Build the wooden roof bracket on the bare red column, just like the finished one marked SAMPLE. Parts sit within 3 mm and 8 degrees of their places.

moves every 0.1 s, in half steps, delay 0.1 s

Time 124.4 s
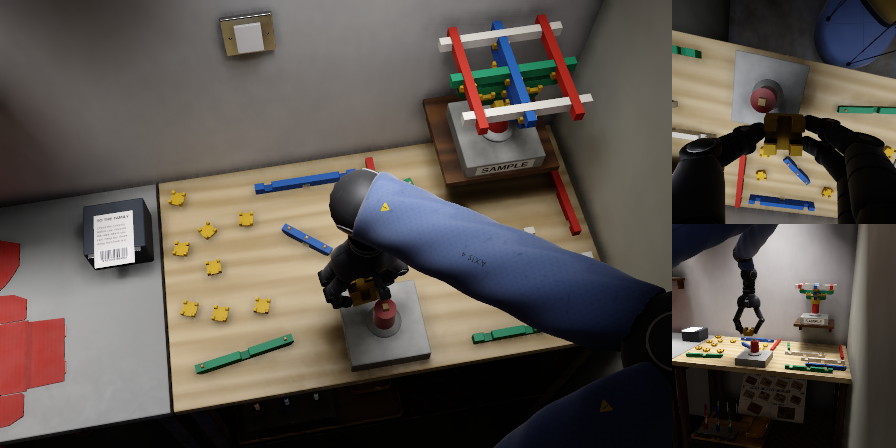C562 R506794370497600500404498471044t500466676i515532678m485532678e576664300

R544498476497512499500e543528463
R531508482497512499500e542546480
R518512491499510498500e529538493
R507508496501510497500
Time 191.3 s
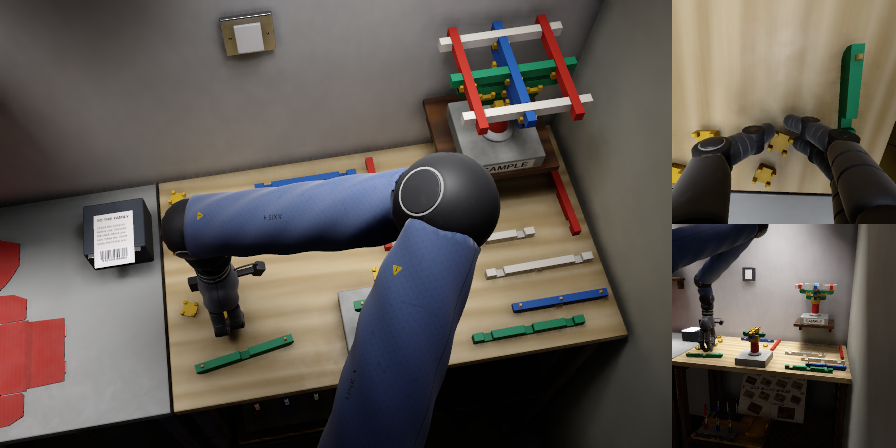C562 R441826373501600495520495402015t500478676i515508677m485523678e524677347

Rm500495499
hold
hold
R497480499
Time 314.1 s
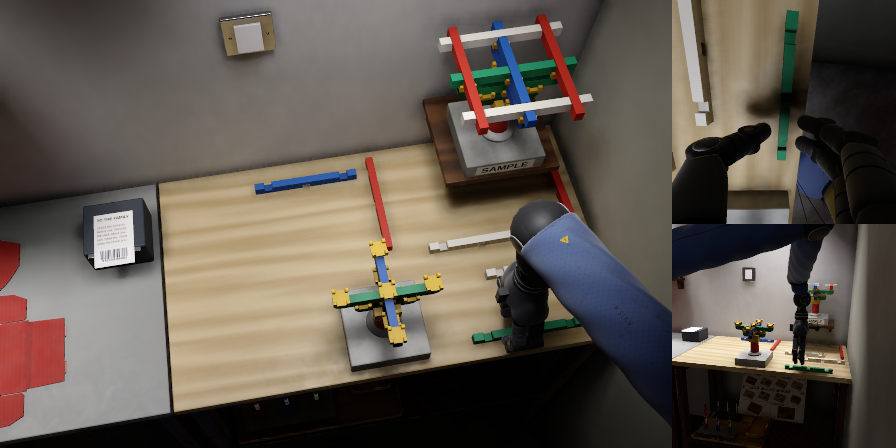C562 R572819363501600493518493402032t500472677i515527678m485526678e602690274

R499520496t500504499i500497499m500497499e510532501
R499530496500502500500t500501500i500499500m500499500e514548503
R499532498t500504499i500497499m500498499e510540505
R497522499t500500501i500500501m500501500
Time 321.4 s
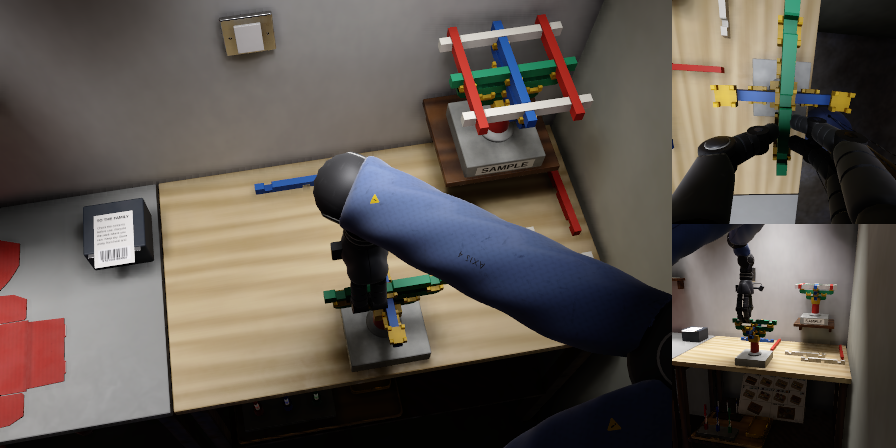C562 R504779365501600493516493402010t500483676i515516678m485516678e575659295

Rt500506498i500495498m500495498
Rt500501500i500499500m500499500
Rt500499500i500501500m500501500
Rt500497500i500503500m500503500
Rt500497500i500504500m500504500
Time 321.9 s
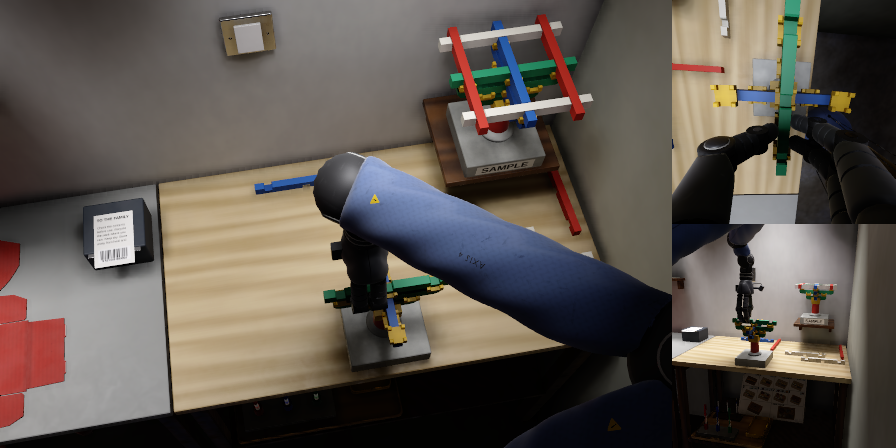C562 R504779365501600493516493402013t500482677i515517678m485517678e575659295

Rt500495500i500505500m500505500
hold
Rt500497500m500503500
hold
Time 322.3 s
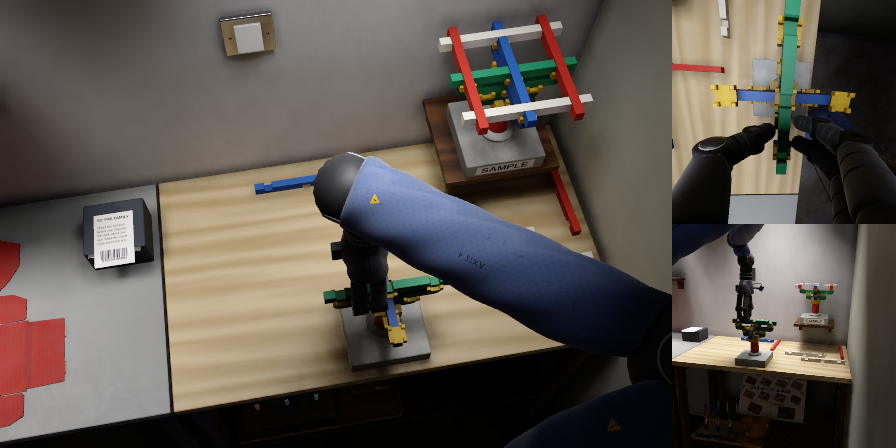C562 R504779365501600493516493402023t500476677i515522678m485522678e575659295

Rt500499500i500501500
R496492498
R496476498
R499470498
hold
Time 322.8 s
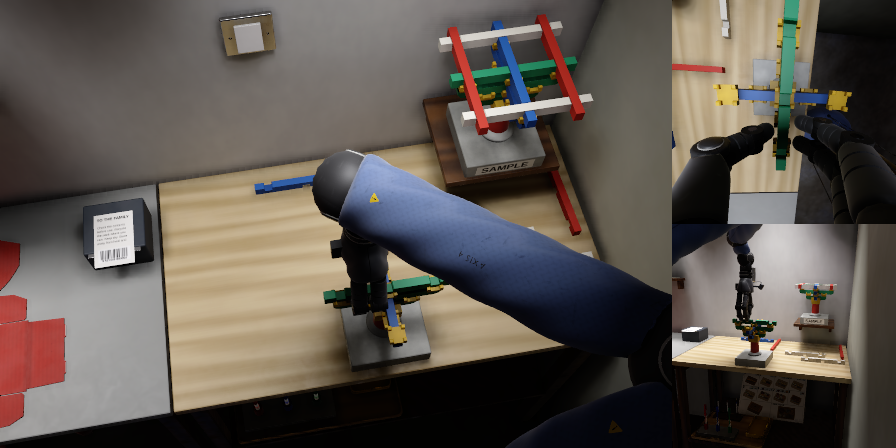C562 R504776365501600493516493402025t500476677i515523678m485523678e575658295

R497494499
hold
hold
R489482527t500493500i500507500m500508500
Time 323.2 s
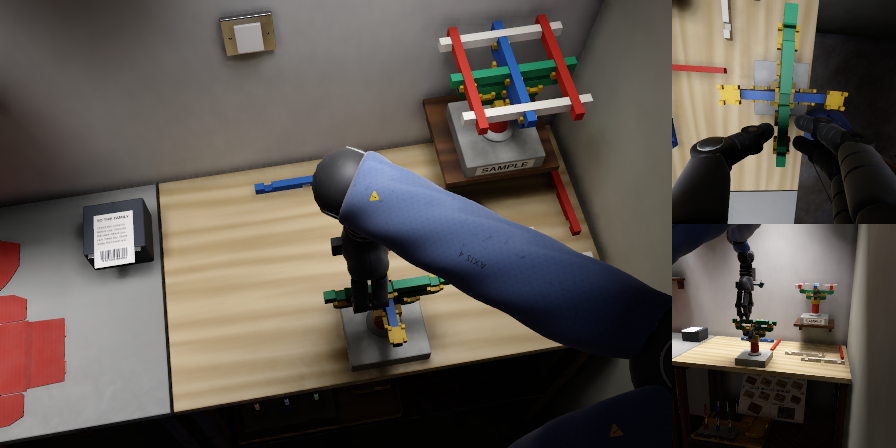C562 R504775365501600493516493402025t500476677i515523678m485523678e575657294

R478468555502500499500t500484500i500516500m500516500e465482530
R468472576t500477500i500523500m500523500e451482546
R465484585t500476500i500525500m500524500e451496556
R465508585503500501500i500517500e452512562
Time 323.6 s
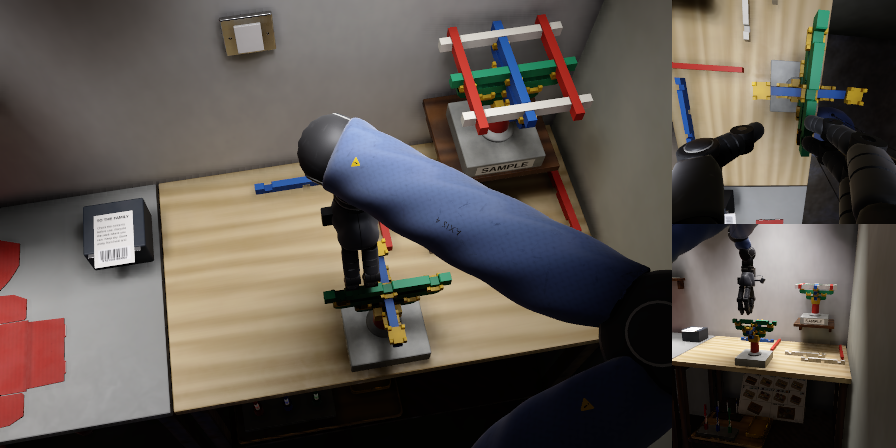C562 R500771378502600493516493402059t500458677i515540678m485540678e567654300

R466526584
R468542578
R470550575504500499500
R472558571
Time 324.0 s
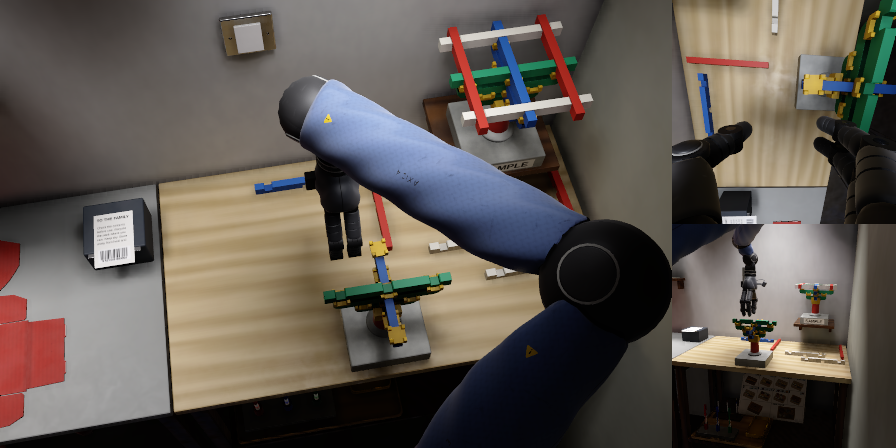C562 R493777396501600494516494402084t500446677i515552678m485552678e557658315

R474562570506498501500
R474564570e464546559
R475564569e461546557
R474564567504500499500e458550556
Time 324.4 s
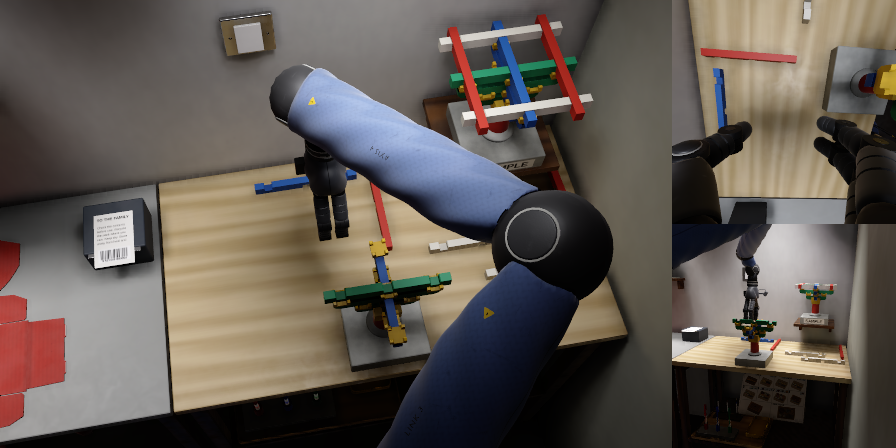C562 R488791411501600495517495402084t500446677i515552678m485552678e548666328

R476566566e461556554
R476566566e458558553
R475566564504500499500e456558550
R477558556506500501500e461552542
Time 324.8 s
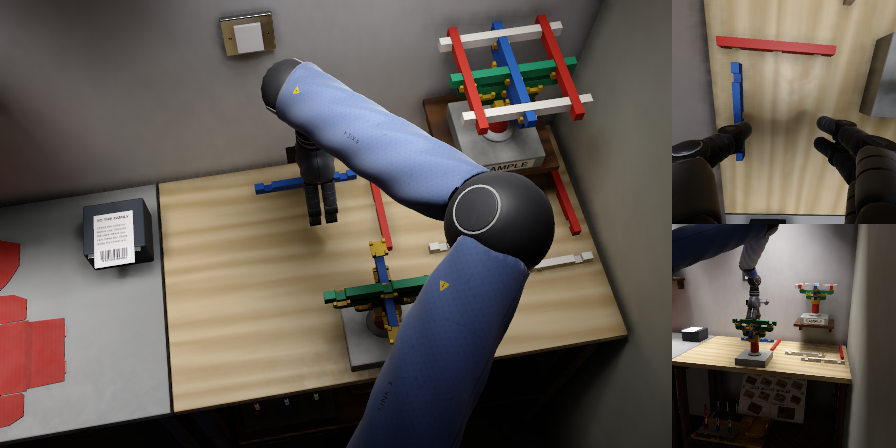C562 R483805426501600496517496402084t500446677i515552678m485552678e538677340

R478548547e468546535
R484536534
R488528525504500499500
R491516515
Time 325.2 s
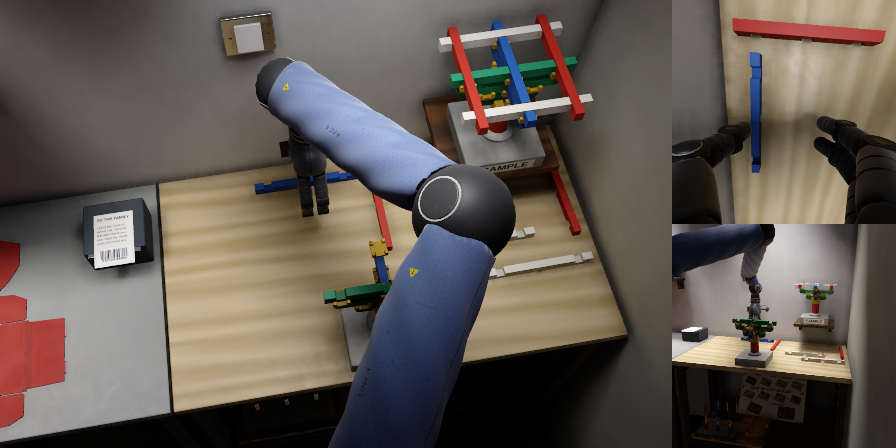C562 R479815436500600498517498402084t500446677i515552678m485552678e530685348

R493508507
R497502502503500501500
R497498499
hold
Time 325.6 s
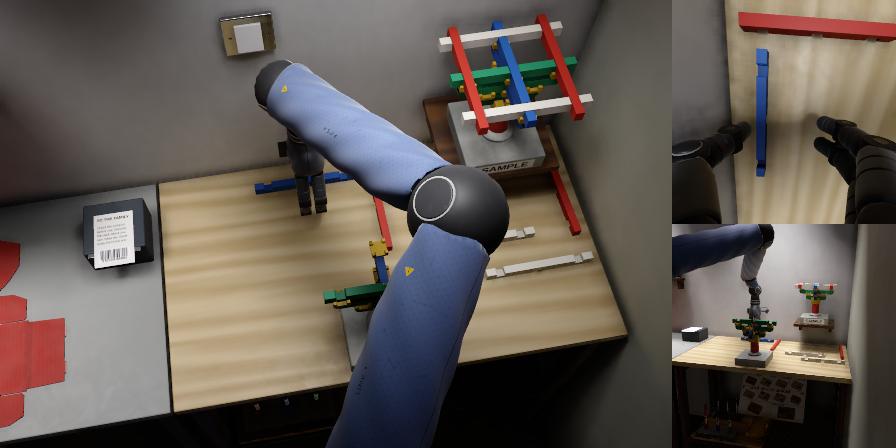C562 R478817438500600500517500402084t500446677i515552678m485552678e529688349

hold
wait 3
R497510499
R493524500
R493530500
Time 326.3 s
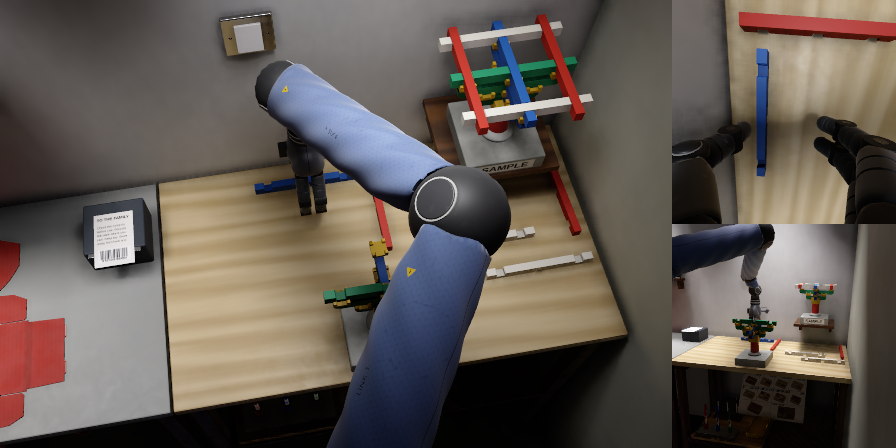C562 R478818438500600500517500402084t500446677i515552678m485552678e529688349

R497524502
R498514501
R499508498
R499502491
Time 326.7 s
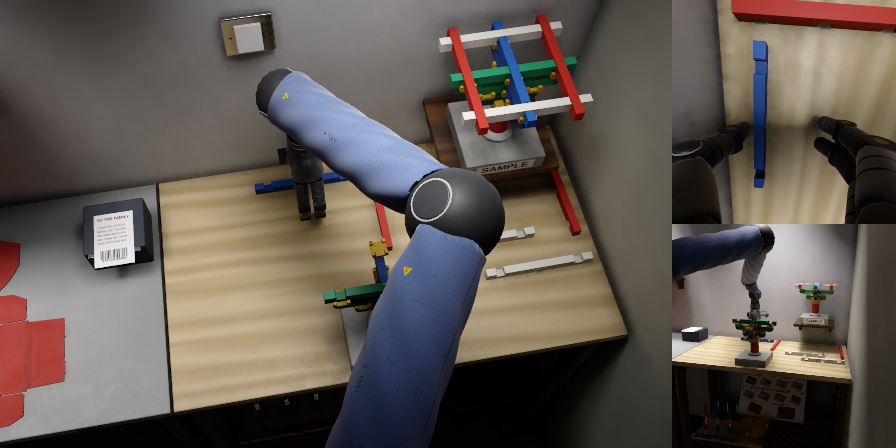C562 R477824439500600500517500402084t500446677i515552678m485552678e529692351

R500498486
R501496480
R503498475
R503498472
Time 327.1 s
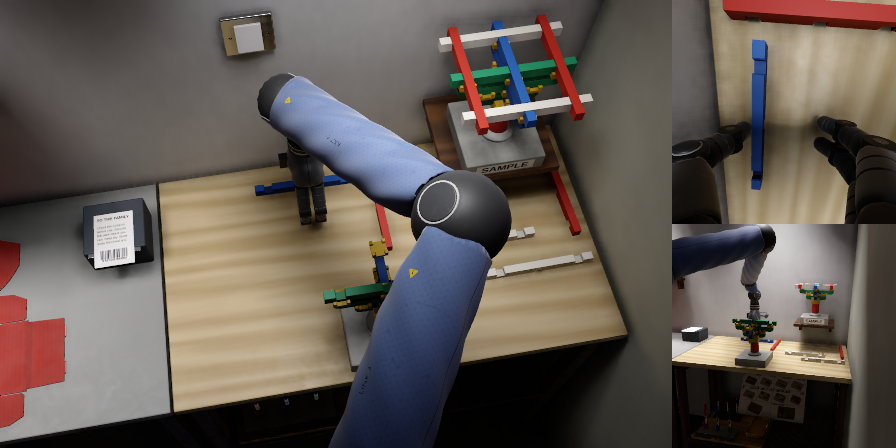C562 R478824436500600500517500402084t500446677i515552678m485552678e531692350

R503498472
R503498475
R502496477
R500490486
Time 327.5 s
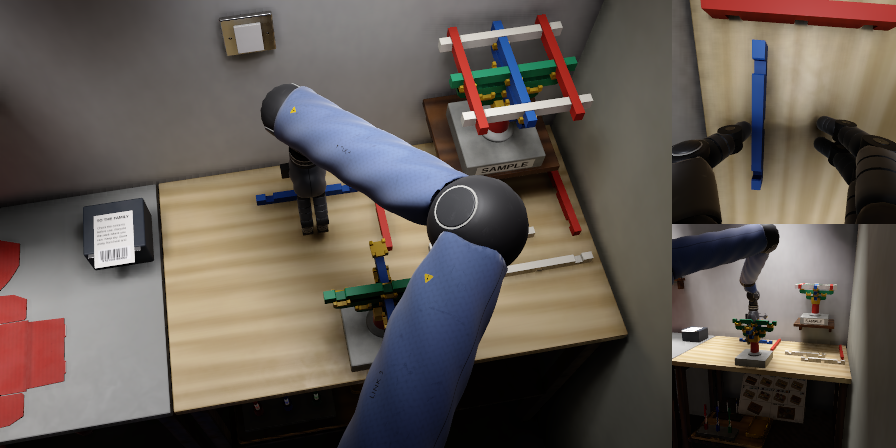C562 R479825430500600500517500402084t500446677i515552678m485552678e535691347

R499480498
R497460502
R496446501e490468492
R497458499e491478497
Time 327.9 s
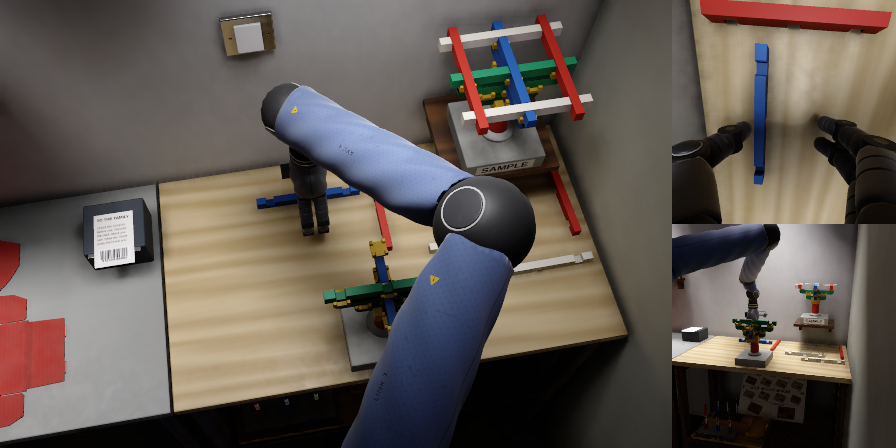C562 R479820429500600500517500402084t500446677i515552678m485552678e537688346

hold
hold
R499500498
R499498498t500504500i500496500m500496500
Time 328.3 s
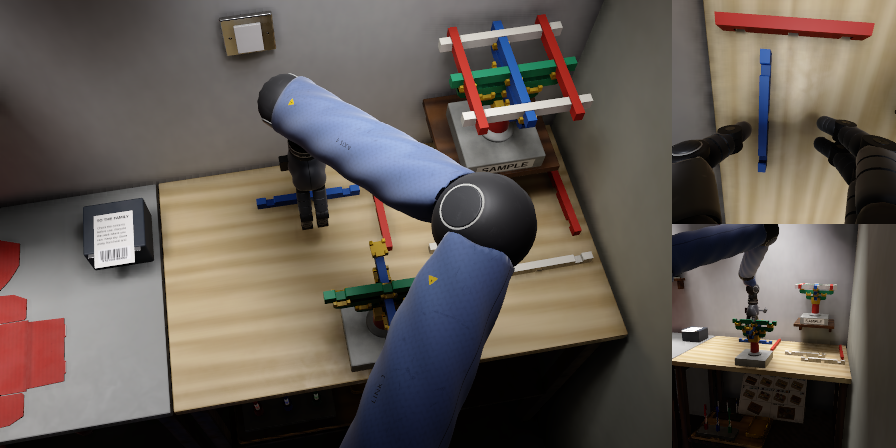C562 R479815429500600500517500402084t500446677i515552678m485552678e536685345

R502496503499500498500t500512500i500488500m500488500
R508496512496500498500
R516502525494502499500t500512500i500488500m500488500
R523510535t500512500i500488500m500488500
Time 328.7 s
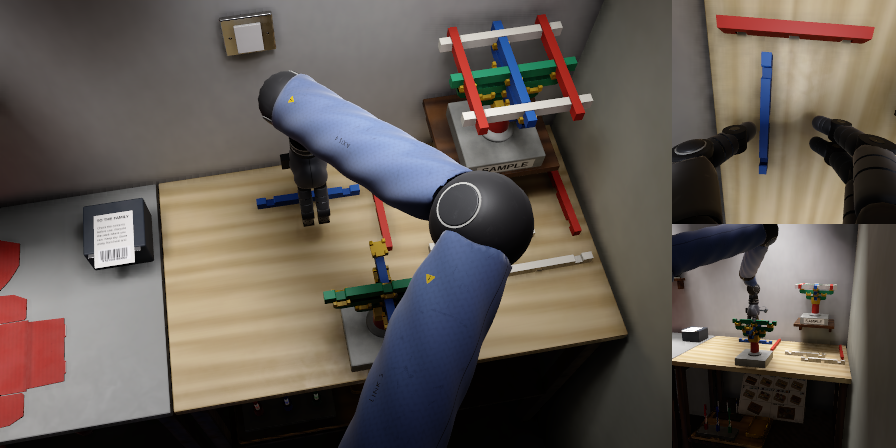C562 R480815430500600499518499402072t500452677i515546678m485546678e534685346

R521510536497500499500t500512500i500488500m500488500
R516506532496500498500t500513500i500487500m500488500
R510502522496502498500t500502500i500498500m500499500
R505502511496502498500t500506498i500495499m500496499
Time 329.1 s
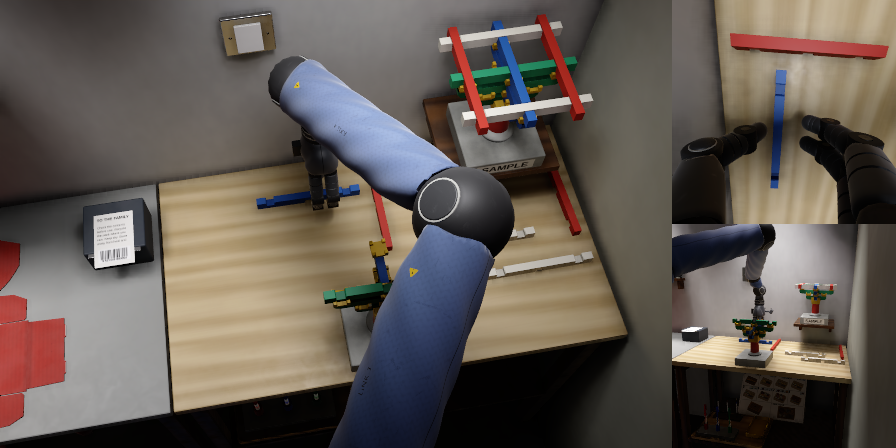C562 R485818438500600495517495402040t500468677i515531678m485531678e529689349

Rt500501500i500499500m500499500
R497498499t500507499i500495499m500495499
Rt500509498i500493498m500493498
Rt500499500i500499500m500500501
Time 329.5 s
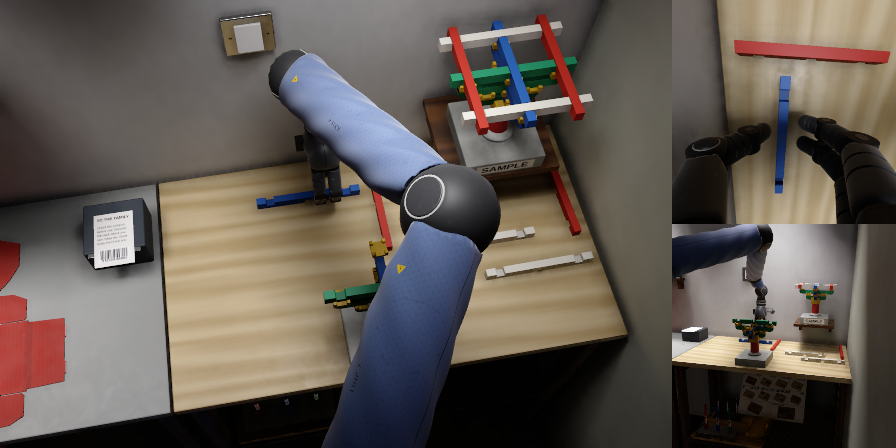C562 R486818440501600493516493401033t500473676i515527678m485528678e527690351

Rt500502500i500497500m500498500
Rt500498501i500502501m500502501
Rt500505499i500498499m500497499
Rt500499501i500500501m500499501
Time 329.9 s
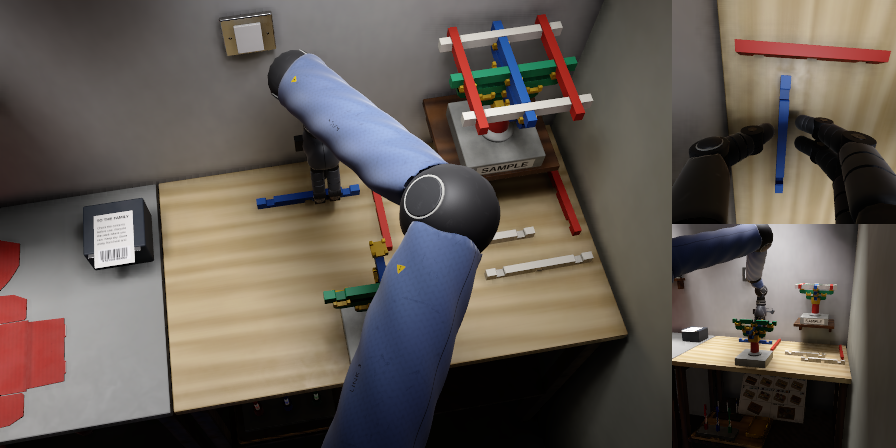C562 R486818440501600493516493401024t500477676i515523677m485525677e527690351

Rt500498501
Ri500501501m500500501
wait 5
R504502499
R509510499
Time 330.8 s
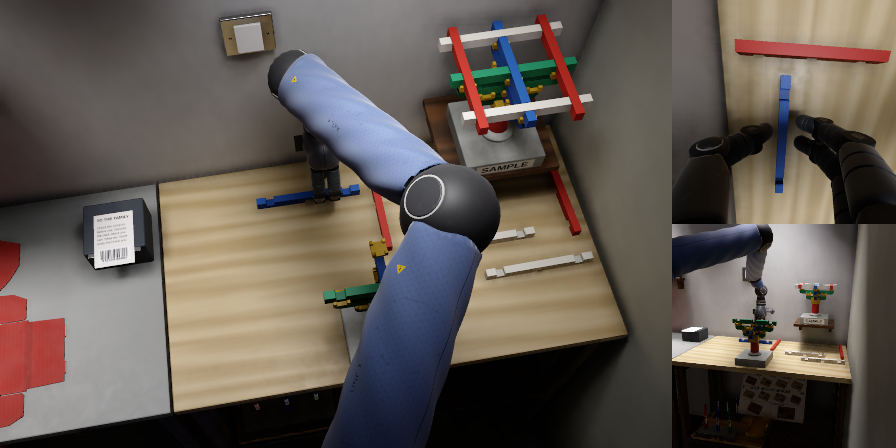C562 R486818440501600493516493401027t500475677i515524678m485525678e527690351

R506530498
R499542498
R497534499
R499514498
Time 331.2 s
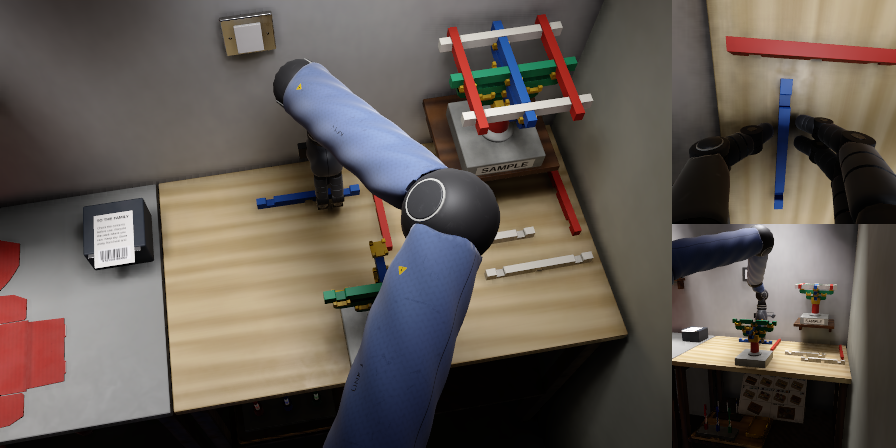C562 R487825440501600493516493402027t500475677i515524678m485525678e528694352

R499502498
hold
hold
Rt500505500i500495500m500494500
hold
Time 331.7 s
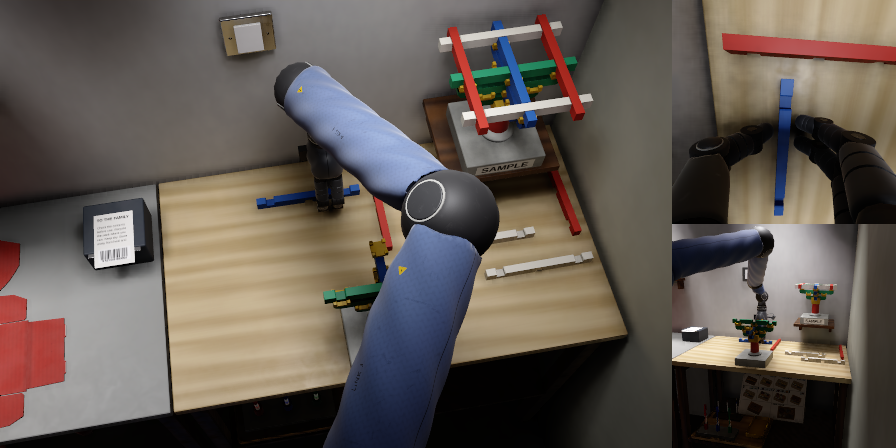C562 R487827440501600493516493401027t500475677i515524678m485525678e528695352

Rt500505500i500495500m500494500
Rt500505500i500494500m500494500
Rt500505500i500494500m500494500
Rt500505500i500494500m500494500
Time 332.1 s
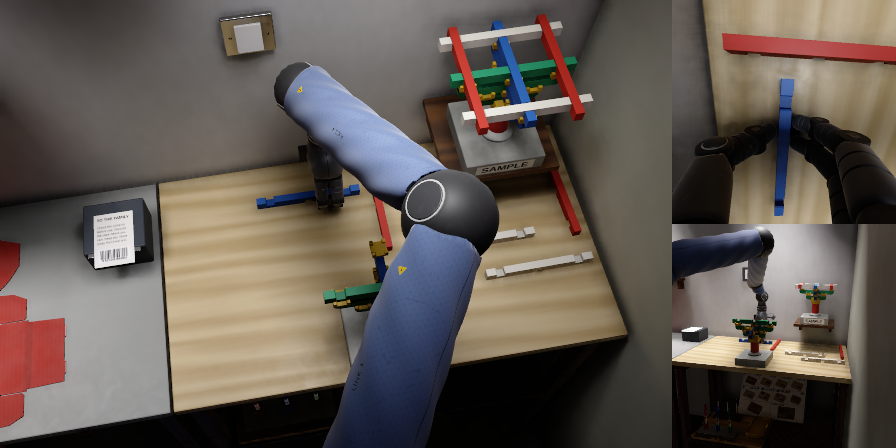C562 R487827440501600493516493401016t500480677i515519678m485518679e528695352

Rt500501499i500499499m500498499
Rt500505498i500496498m500496498
Rt500510496i500493497m500493497
Rt500513495i500491497m500490496
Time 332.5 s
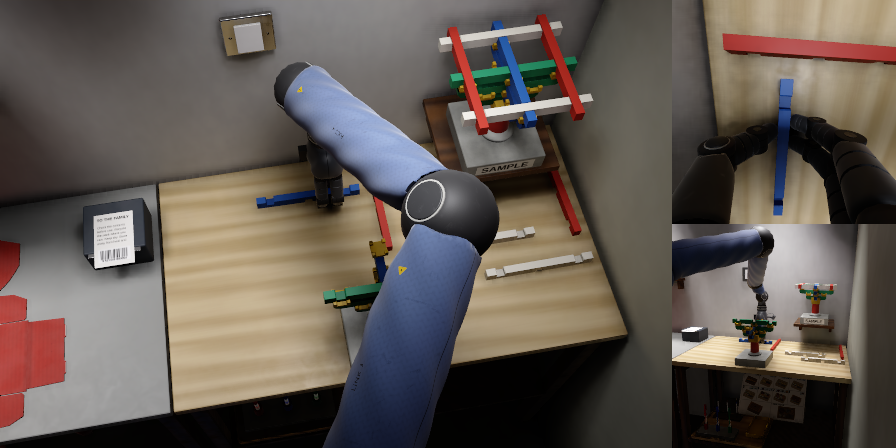C562 R487827440501600493516493401012t500481677i515516678m485516679e528695352

hold
Ri500491497m500490496
hold
hold
R498480497
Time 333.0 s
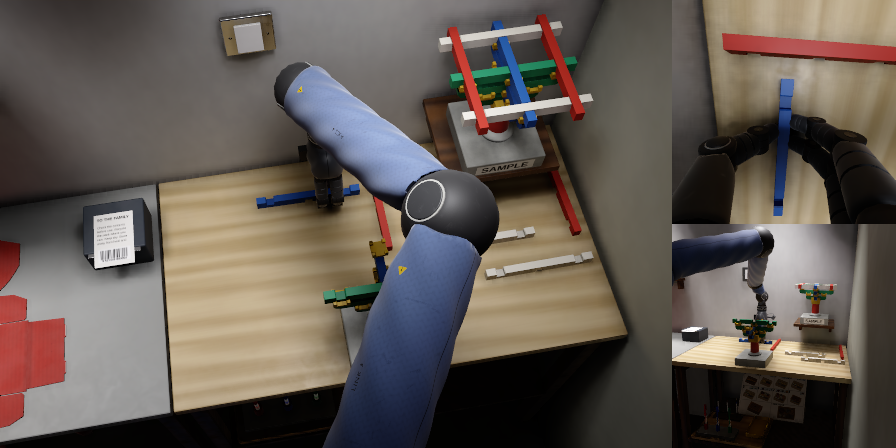C562 R487827440501600493516493401010t500483677i515516678m485515678e528695352

R498460497500504500500
R501440487500516500500
R505428475500528500500e525470479
R513412465500536500500e536456467
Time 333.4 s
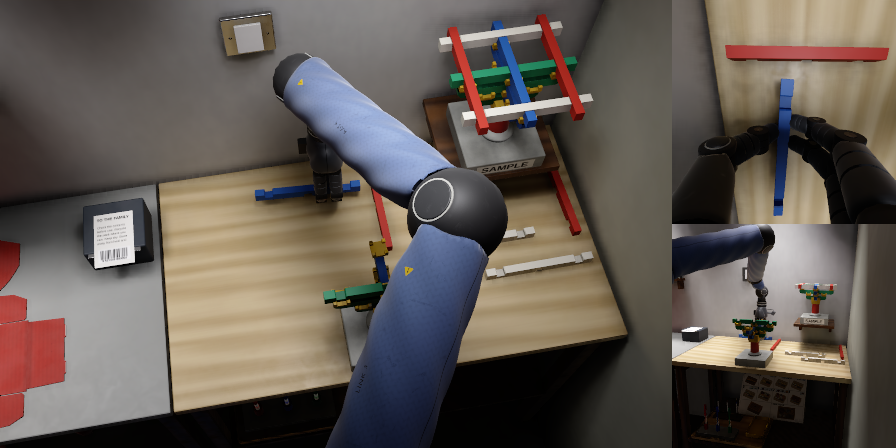C562 R488818438501600494508494401010t500483677i515516678m485515678e529691350

R514404455498538501500
R515400450498536501500
R518402443498536501500
R521408436498536501500e550454448
